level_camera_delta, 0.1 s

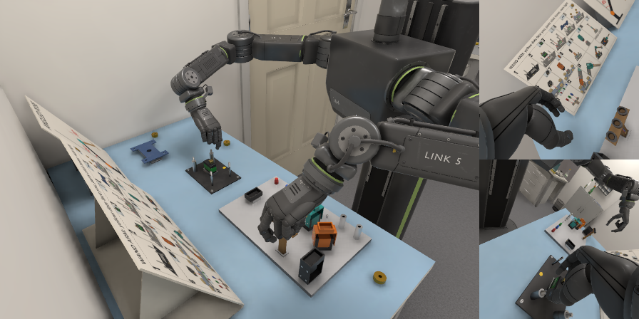R -101 482 777, -1 100 0, 65 1 -76, 16, tips 12 19 105, 13 60 105, 5 36 62, -8 34 56, -17 33 50. L 62 404 351, 0 100 0, 96 0 28, 33, tips 13 -16 104, 20 -62 105, 6 -62 106, -8 -34 55, -18 -33 50. Base. Camera 557, -2 57 82, 100 4 0

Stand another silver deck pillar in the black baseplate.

R544468462500491500499t500500500i499499500m500500500r500500500l500500499 L500500500500500500500t500500500i500500500r500500500l501500499 B500500500
